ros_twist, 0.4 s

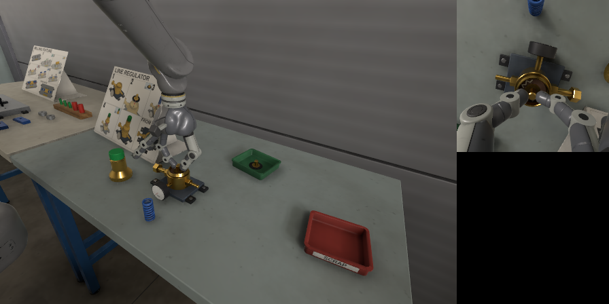R 464 -244 86, 0 0 -100, 15 99 0, 11, tips 0 -19 175, 30 123 159, 0 15 176, -30 122 159. Base. Camera -55 -491 441, 86 16 -49, 21 -98 5

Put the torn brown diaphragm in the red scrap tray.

twist: {linear: {x: 0.000, y: 0.000, z: 0.002}, angular: {x: 0.00, y: 0.00, z: -0.02}}
gripper: {position: 0.004}
thumb: {thumb_x: 0.000, thumb_y: -0.002, thumb_z: 0.003}
index: {index_x: 0.000, index_y: 0.000, index_z: -0.001}
middle: {middle_x: 0.000, middle_y: 0.005, middle_z: 0.004}
ring: {ring_x: 0.000, ring_y: 0.007, ring_z: -0.005}
cmd_vel: {linear: {x: 0.000, y: 0.000}, angular: {z: 0.000}}
